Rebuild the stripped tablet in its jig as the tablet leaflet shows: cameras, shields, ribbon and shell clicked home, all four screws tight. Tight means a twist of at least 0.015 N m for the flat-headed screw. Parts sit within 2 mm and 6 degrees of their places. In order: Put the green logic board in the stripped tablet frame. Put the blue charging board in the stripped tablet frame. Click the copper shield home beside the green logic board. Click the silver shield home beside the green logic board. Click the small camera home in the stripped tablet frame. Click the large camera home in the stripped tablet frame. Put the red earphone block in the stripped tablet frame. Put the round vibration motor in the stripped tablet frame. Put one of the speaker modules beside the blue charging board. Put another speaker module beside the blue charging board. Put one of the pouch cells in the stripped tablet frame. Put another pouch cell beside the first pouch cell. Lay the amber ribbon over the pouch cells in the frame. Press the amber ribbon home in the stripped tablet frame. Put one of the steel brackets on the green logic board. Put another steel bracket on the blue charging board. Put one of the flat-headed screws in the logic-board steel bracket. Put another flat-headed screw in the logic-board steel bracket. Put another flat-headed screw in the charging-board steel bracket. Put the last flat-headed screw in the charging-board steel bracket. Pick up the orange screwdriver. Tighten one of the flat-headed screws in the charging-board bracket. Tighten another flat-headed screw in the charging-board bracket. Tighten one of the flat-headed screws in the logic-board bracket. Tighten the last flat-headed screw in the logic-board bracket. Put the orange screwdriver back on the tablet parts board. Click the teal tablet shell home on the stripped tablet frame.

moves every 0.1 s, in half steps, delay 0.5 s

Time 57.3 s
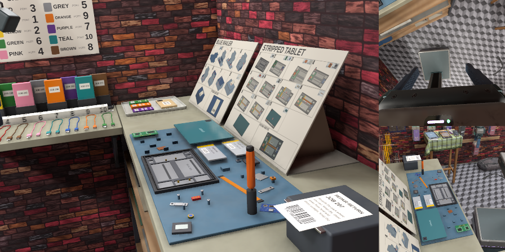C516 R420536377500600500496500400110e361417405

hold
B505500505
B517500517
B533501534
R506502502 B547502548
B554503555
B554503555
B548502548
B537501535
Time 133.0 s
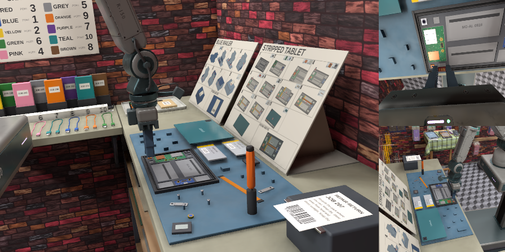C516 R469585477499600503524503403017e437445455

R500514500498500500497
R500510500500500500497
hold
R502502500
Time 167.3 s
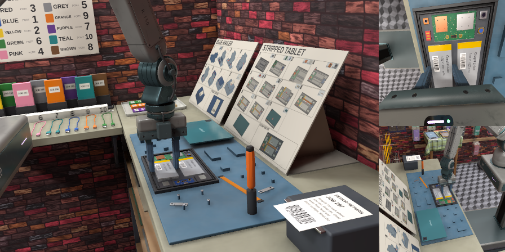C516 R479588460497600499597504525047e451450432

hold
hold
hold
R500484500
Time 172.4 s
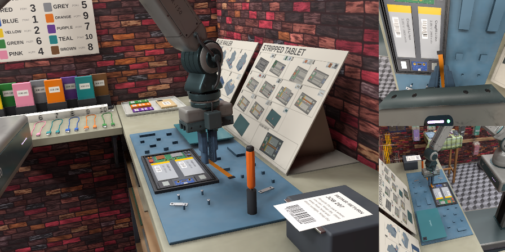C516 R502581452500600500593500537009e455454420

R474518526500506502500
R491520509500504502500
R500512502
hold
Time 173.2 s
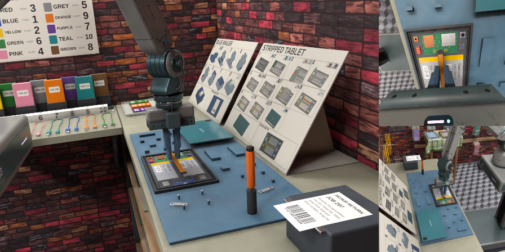C516 R484585469499600500597501525009e451451436

R500508500
R500514500
R500516500
R500510500
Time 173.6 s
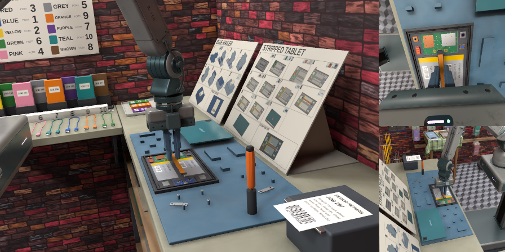C516 R484585469499600500597501525009e451451436

R500506500
hold
hold
hold
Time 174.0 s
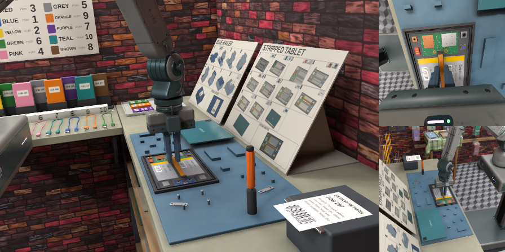C516 R484588469499600500597501526009e452453437

R500500500500500498505
hold
hold
hold
hold
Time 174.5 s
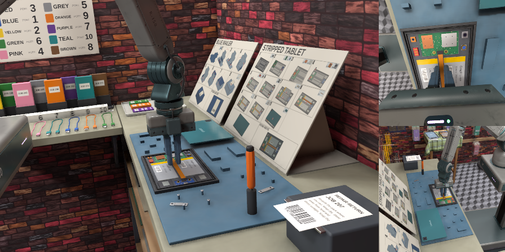C516 R484589469499600500597501526009e452453437

hold
R500496500
R498492498
R497494494
R493496487500500502526
R490498477500500504500
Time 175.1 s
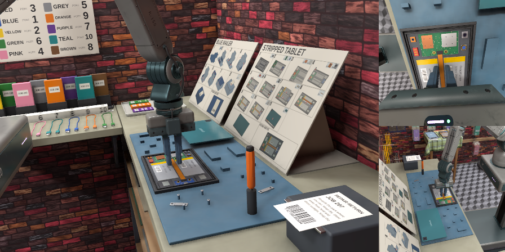C516 R484589469500600500597500526014e452453437

R487498469499502506500
R485498467497500508500
R487498471497500508500
R492498479499500506500
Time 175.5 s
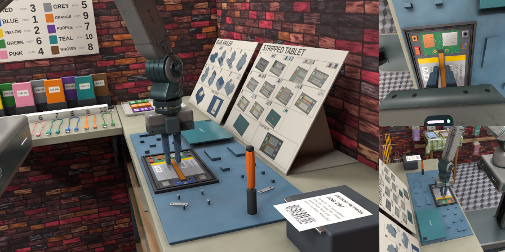C516 R483587468500600500597501526016e451452436

R495500488500500504500
R497504494
R498510498
R500512500
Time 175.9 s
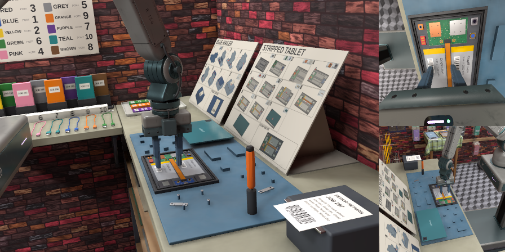C516 R480587461495600498597506525040e452451431

R502512500
R502514500
R500518500
R500518500
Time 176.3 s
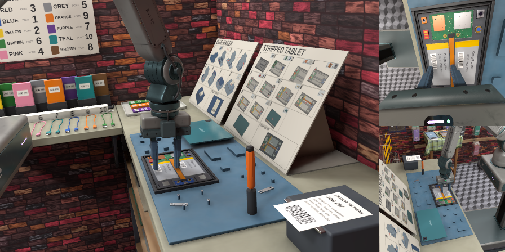C516 R480587459493600498597507525040e452451430

hold
R500516500
hold
hold
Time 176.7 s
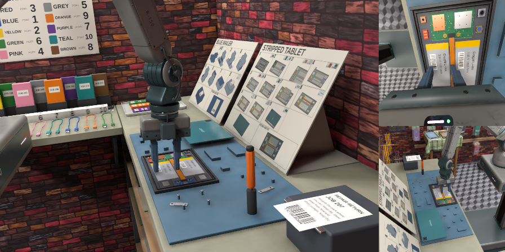C516 R480589459494600499597506525039e453452431

hold
R500514500
R500502500
R500488496500502504500
R504466478500508502500
R508450457500516498500
R512462431500522496500
R516482413500526496504
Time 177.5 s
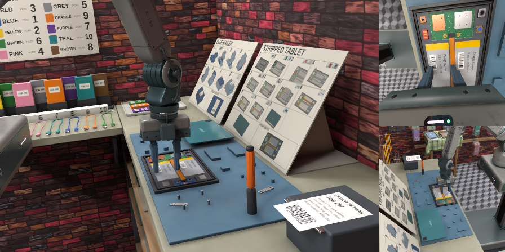C516 R480589459494600498597506525040e452452431

R519496405500528498500
R519498405500528496500
R517500405500528496500
R516504407498528496500
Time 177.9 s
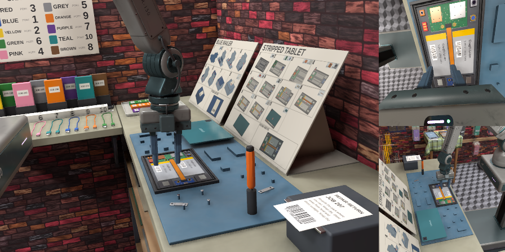C516 R481581451495600499599505515040e448446424

R515510419498524498500
R512516437498520498500
R507518465500514498500
R503518488500508498500
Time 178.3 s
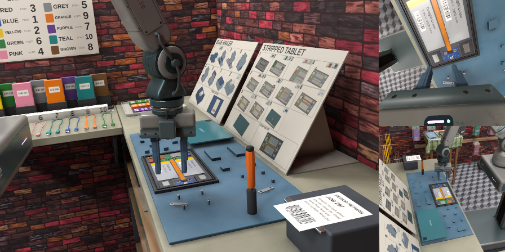C516 R485580431498600500600502495044e446444413

R500512498
hold
hold
hold
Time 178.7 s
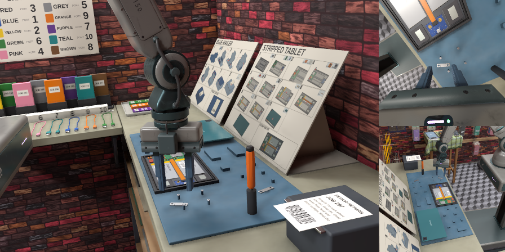C516 R488583417499600500598501480044e447446406

R500508500
R500516500500498500500
R502522500500496500500
R502524500
R500520500
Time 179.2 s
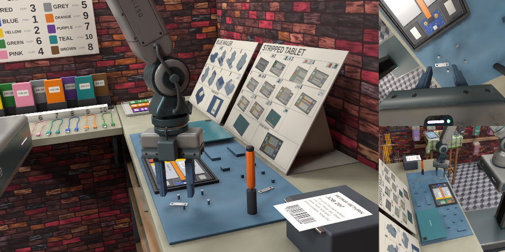C516 R488585417500600500598500478044e448447407

R500512500
hold
hold
R498502500
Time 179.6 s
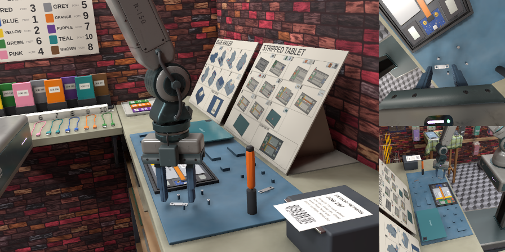C516 R488588417500600500598500480044e450449407

hold
R500504500
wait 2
R500502500
hold
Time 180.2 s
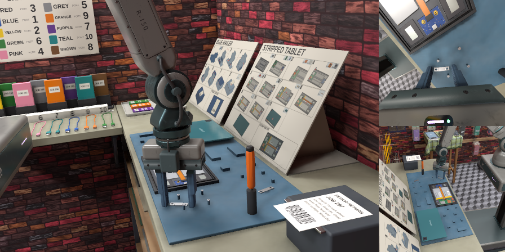C516 R488590417500600500598500480044e452451407

hold
R498502500500500500497
hold
R500502500500500500497
hold
R500502500500500500497
hold
R500502500500500500497
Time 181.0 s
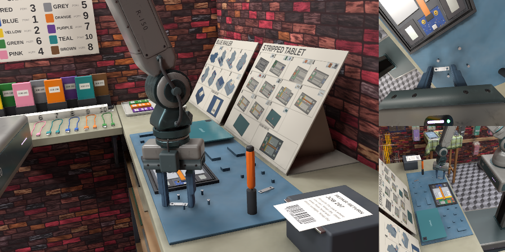C516 R488590417500600500598500480041e452451407

hold
hold
R500502500500500500496
R500502500500500500508
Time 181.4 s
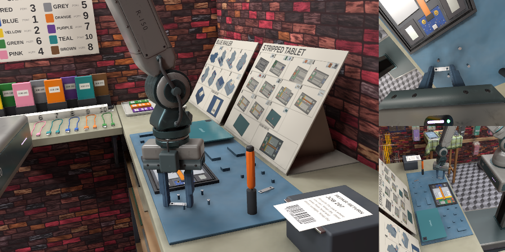C516 R488590417500600500598500480036e452451407

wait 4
R500486500
R500468504500498500500
R498450526500492500500
R495446556500486500500
R492462586500482500500
R489484603500480500500
R488498611500478500500
R490500612500478500500
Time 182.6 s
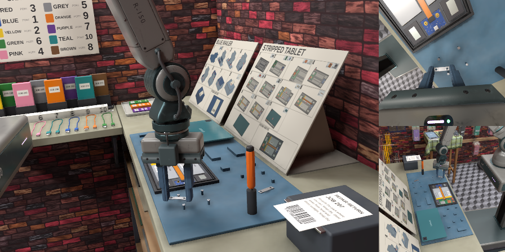C516 R488586418500600500598500481036e450449407

R490500610500478500500
R488500609500478500500
R488502611500478500500
R488504607502480500500
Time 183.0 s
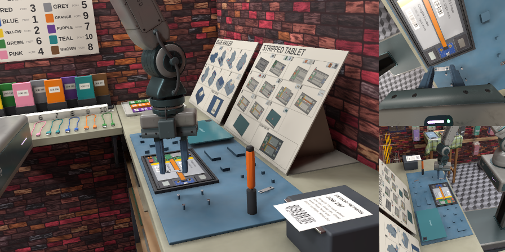C516 R486579440500600500600500497036e446443419

R492514590502482500500
R494524568500486500500
R496526540500490500500
R497524514500494500500
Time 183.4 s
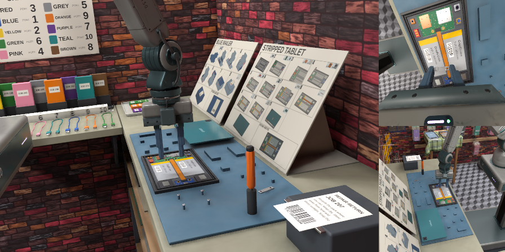C516 R483579463500600499599500513036e447446432

R500514500
hold
hold
hold
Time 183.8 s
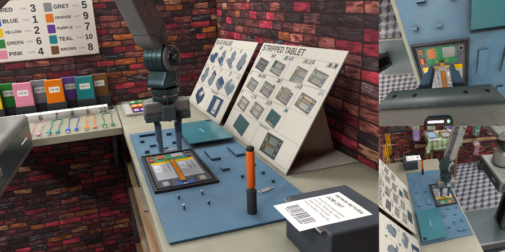C516 R482583478500600499597501523036e448450440

R500506498500498500500
R500514498
R500516500
R498512500
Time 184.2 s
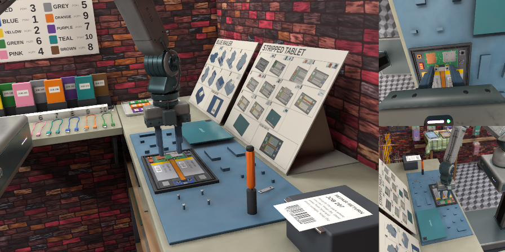C516 R482585478500600500597500525036e450452442

hold
hold
hold
R500502500
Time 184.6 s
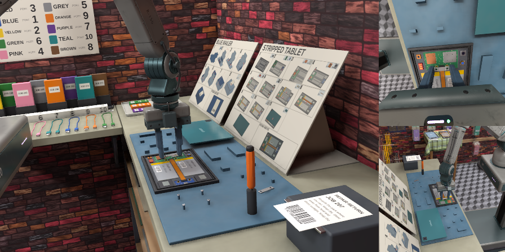C516 R482587478500600500597500525036e450453443

R502504500
hold
hold
hold
R500500500
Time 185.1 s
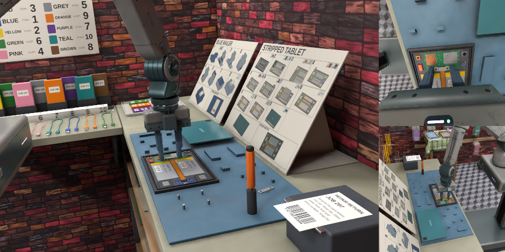C516 R481589478500600500597500525036e451454443

hold
R502502500500500500510
R500500500500500500504
R500500500500500500497
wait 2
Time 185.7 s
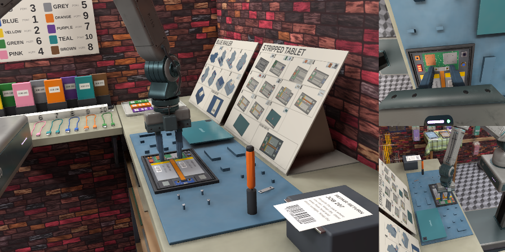C516 R482589478500600500597500525036e451454443

hold
R500500500500500500497
hold
hold
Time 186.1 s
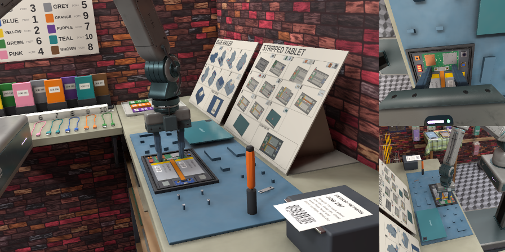C516 R482589478500600499597500525046e451455444

hold
hold
hold
R500484500
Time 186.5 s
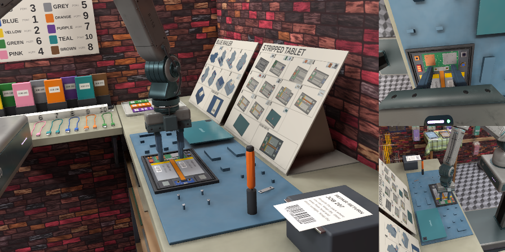C516 R482589478500600499597500525040e451455444

R502468496500504500500
R518452480500520500500
R538448459500536500500
R560462439500546500500
R573484426500550500497
R579498421500552500500
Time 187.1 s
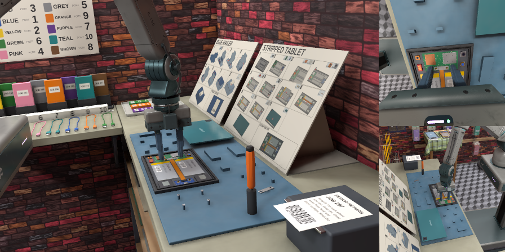C516 R482586478500600499597500524040e450452442

R579500421500552500500
R577500421500552500497
R577500421500550500500
R580500419500550500497
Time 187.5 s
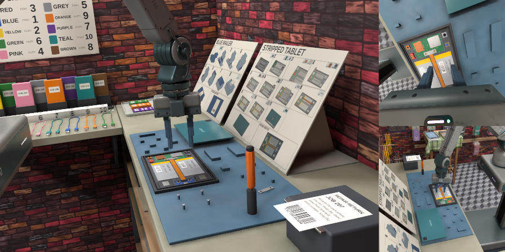C516 R493578467500600500600500494038e449449434

R577500421500552500500
R577502421500552498497
R575504424500548498500
R564516437500542500497
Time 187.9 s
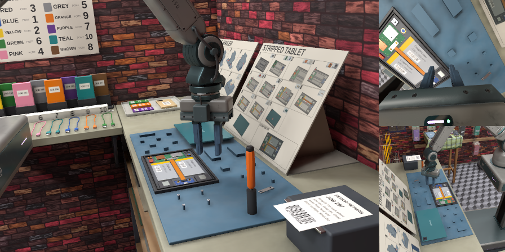C516 R510578450499600500590501457034e455454426

R547526452500536500500
R524530476498526500497
R509524491498516498500
R502514500500506498497
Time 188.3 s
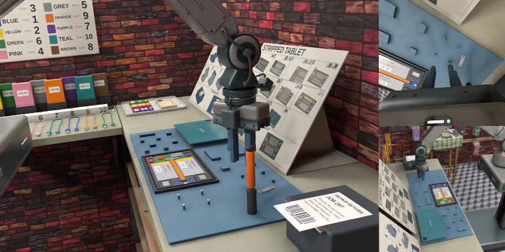C516 R526579433500600500569501427028e460462420

hold
hold
hold
R498508502500502500500
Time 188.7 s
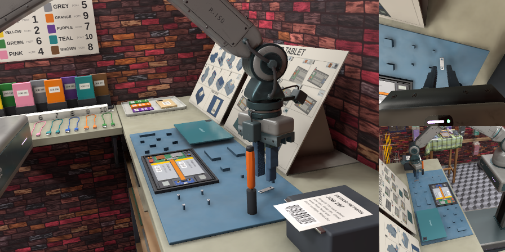C516 R532584426499600500553500415022e464469419

R500516500500504500500
R500522500500504500500
R500522500
R498520500500502500500
R500512498
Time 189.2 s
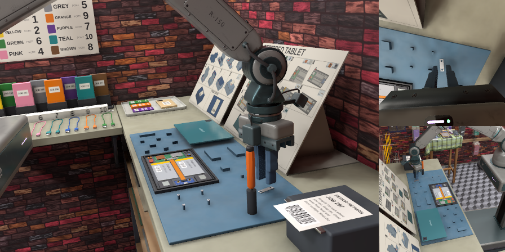C516 R533585426500600500552500415019e464470419

hold
R500502500
hold
hold
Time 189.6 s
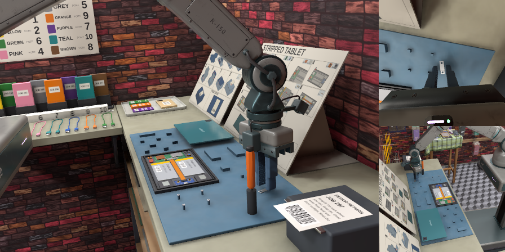C516 R532589426500600500550500413019e466473419

R500502500500500500497
R500502500500500500496
R500502500500500500497
hold
R500502500500500500497
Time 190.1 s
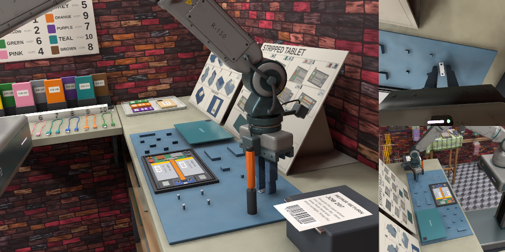C516 R532590426500600500550500413019e466473419

hold
R500502500500500500497
hold
hold
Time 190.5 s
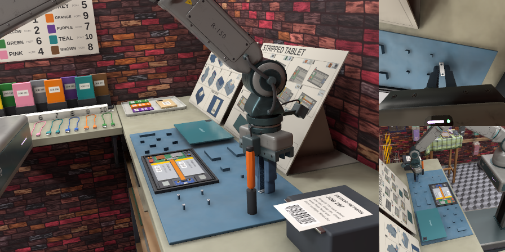C516 R532590426500600500549500413013e466473420

R500488500
R496472502
R475456510500504500500
R448454519500510500500
R427466530500512500500
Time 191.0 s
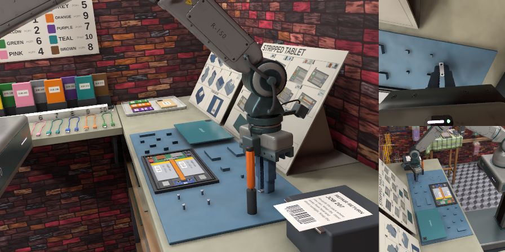C516 R533590426500600500549500413009e466473420

R413484534500514500500
R406496538500514500500
R406500538500516502500
R406502538500516502500
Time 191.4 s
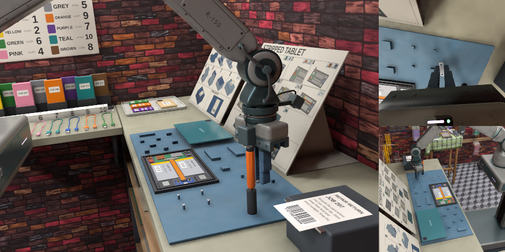C516 R527583428500600500547500411009e462464421

R408504536500514502500
R421508533500512500500
R438514524500510500500
R465520513500508500500
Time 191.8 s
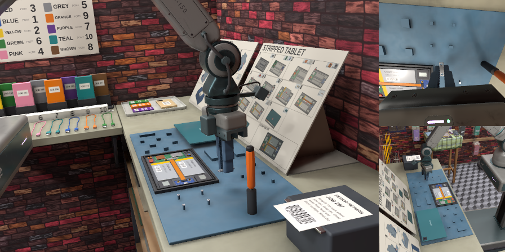C516 R511581435500600500538500408009e455455425

R488522505500504502500
hold
R502504500
hold
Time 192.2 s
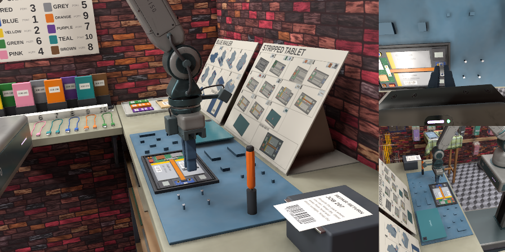C516 R492582443500600500528500404009e448447433

hold
R500508500
R500514500
R500514500
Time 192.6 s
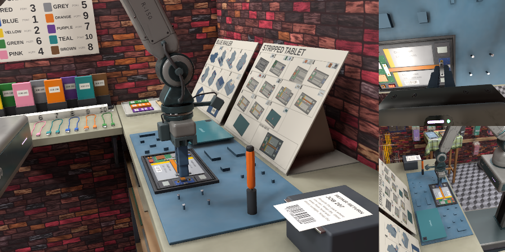C516 R490585444500600499526500403009e449448434

R500510500
R500506500
hold
hold
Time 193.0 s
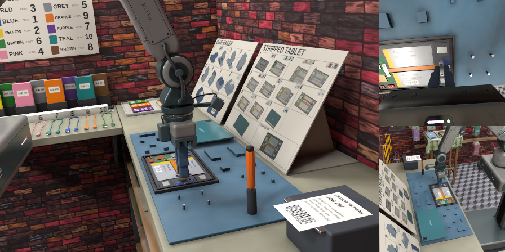C516 R490587443499600500526500404009e450450434

hold
R500500500500502500504
hold
hold
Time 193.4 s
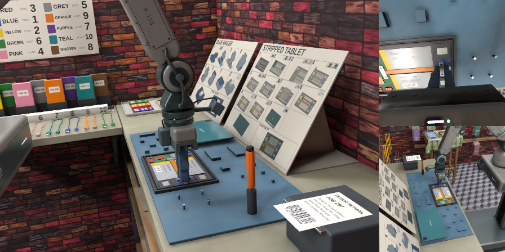C516 R490588443500600500526500404009e451451435

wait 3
R500484498
R499470490
R494468459
R489476427
R490488415
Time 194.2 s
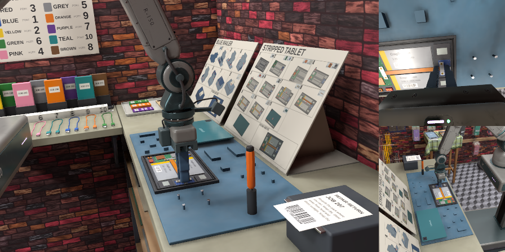C516 R490588443500600500525500403013e451451435

R491500425
R492510451
R496512476500500500500
R499508492
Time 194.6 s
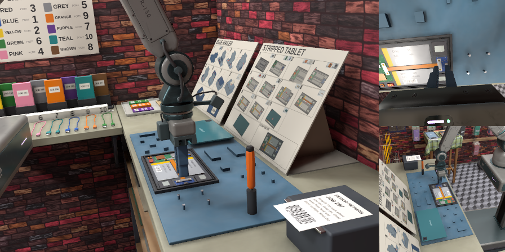C516 R490583438500600499526500403013e447446429

hold
hold
R500510498
R500520498
